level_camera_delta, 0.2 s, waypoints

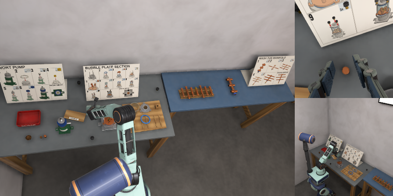R -134 1535 737, -7 82 56, 99 0 12, 42. Base. Camera 1598, 16 86 48, 98 -18 0

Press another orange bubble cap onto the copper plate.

R498519499500500500487 B500500500
